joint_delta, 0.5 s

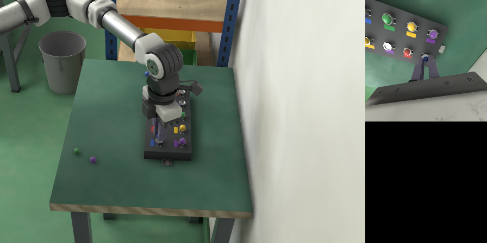R joints -34 101 91 94 80 88 103, 767 -123 867, 0 0 -100, 31 -95 0, 13. Torso joints 551. Camera 577 -927 1701, 21 69 -69, 97 -22 8

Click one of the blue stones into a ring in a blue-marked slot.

R500498503501503498499487
